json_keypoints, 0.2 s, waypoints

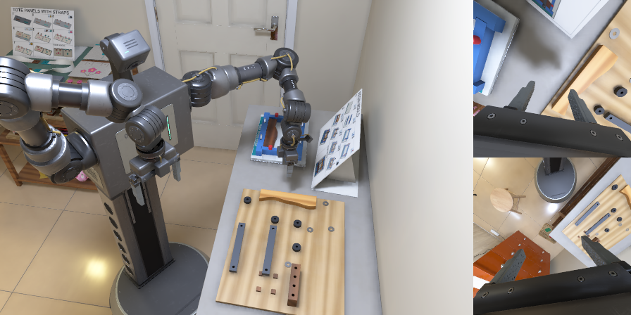R 364 -130 494, 0 0 -100, 0 100 0, 110. L 329 484 116, -1 0 -100, 79 -61 0, 66. Base. Camera 1041 -512 1282, -52 52 -67, 71 70 -1
{"right": {"points": [364.4, -130.0, 614.4, 364.4, -195.0, 494.4, 364.3, -65.0, 494.4]}, "left": {"points": [329.4, 484.0, 235.8, 362.9, 457.9, 115.7, 294.6, 510.0, 116.0]}, "base": [0.0, 0.0, 0.000]}

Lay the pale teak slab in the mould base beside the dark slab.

{"right": {"points": [364.1, -130.2, 614.5, 364.1, -195.1, 494.4, 364.1, -65.1, 494.5]}, "left": {"points": [378.7, 449.9, 237.6, 406.2, 416.5, 117.7, 352.0, 483.1, 117.5]}}
